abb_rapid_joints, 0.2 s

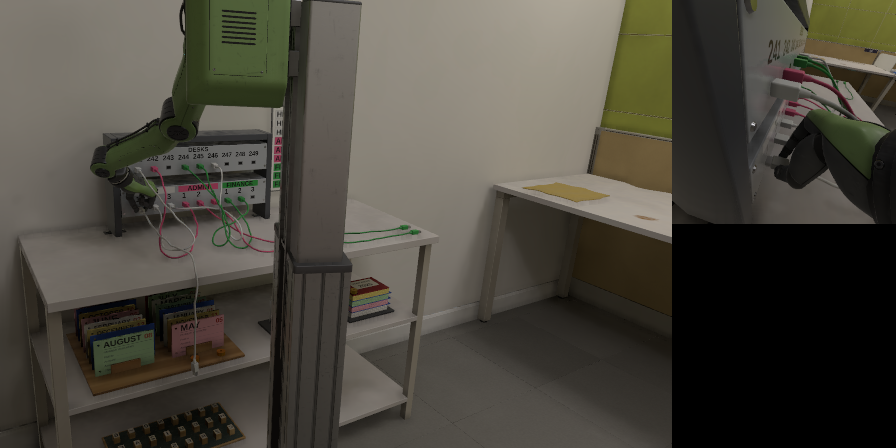R joints 10 40 42 -81 153, 265 -660 842, 9 -41 -91, -96 -29 4, 3, tips 14 34 123, 16 58 126, 7 45 63, -10 43 56. Torso joints 857. Base. Camera 126 1091 1352, -25 -92 -30, -97 24 7
MoveAbsJ [10.3,40.2,42.4,-80.7,153.5], vmax, fine, tool0;
g_MoveTo 2.5;
Set_thumb [14.2,34.2,123.3];
Set_index [15.9,58.2,125.5];
Set_middle [6.8,45.3,62.7];
Set_ring [-9.9,43.0,56.0];
Set_torso [856.8];
Set_base [0.0,0.0,0.0];

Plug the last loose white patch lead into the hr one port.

MoveAbsJ [10.7,40.2,41.8,-80.3,153.2], vmax, fine, tool0;
g_MoveTo 0.0;
Set_thumb [21.2,65.8,107.5];
Set_index [22.8,24.3,106.6];
Set_middle [6.6,45.3,62.5];
Set_ring [-9.9,42.9,56.1];
